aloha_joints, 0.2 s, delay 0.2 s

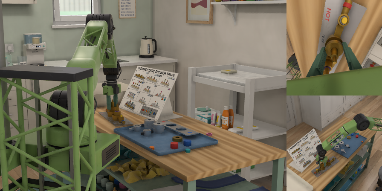R joints -16 64 64 0 51 -57, 1050 286 53, 0 0 -100, 96 -28 0, 47. Torso joints 726. Base. Camera -1179 -706 628, 92 33 -20, 34 -94 0
[-0.282, 1.119, 1.124, -0.003, 0.897, -1.000, 0.46, 0.726, 0.000, 0.000, 0.000]

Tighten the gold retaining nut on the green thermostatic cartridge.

[-0.281, 1.116, 1.131, -0.002, 0.891, -0.325, 0.36, 0.726, 0.000, 0.000, 0.000]
